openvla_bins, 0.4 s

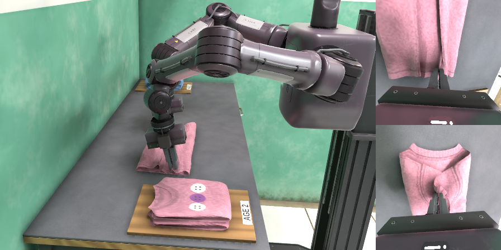R -57 20 1337, 18 92 34, 98 -13 -15, 3. L -44 121 1094, 20 92 34, 98 -16 -15, 3. Base. Camera 1317, 3 -93 -37

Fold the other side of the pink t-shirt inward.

120 129 129 129 127 130 42 123 128 129 128 127 130 37 128 128 128
